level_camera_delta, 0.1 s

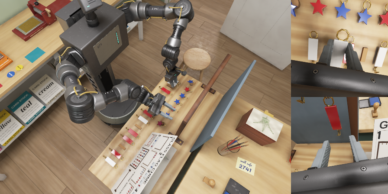R 123 861 328, 83 41 -37, -41 1 -91, 42. L 183 1051 621, 22 96 -19, -66 0 -75, 27. Base. Camera 1143, -2 90 44, 100 2 0

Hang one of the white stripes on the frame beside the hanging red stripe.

R448533491508498518500 L501454462488506487494 B500500500
